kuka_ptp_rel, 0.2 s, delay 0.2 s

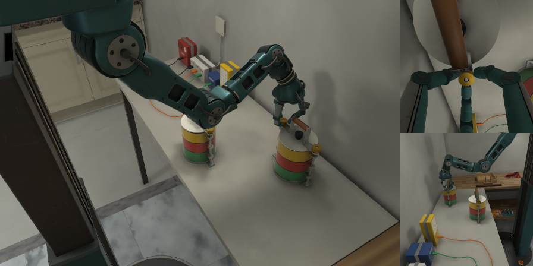R joints -15 34 77 -30 -85 -133, 597 80 178, 0 0 -100, -80 60 1, 27, tips 0 -22 151, 20 11 151, -18 11 151. Torso joints 836. Base. Camera 8 -565 860, 30 69 -66, 90 -43 -4

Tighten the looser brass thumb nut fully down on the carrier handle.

PTP_REL {A1 0.93, A2 -1.41, A3 2.56, A4 4.81, A5 3.27, A6 -8.82}
GRIP(23.8)
SET_thumb({thumb_x 0.0, thumb_y 0.7, thumb_z -0.9})
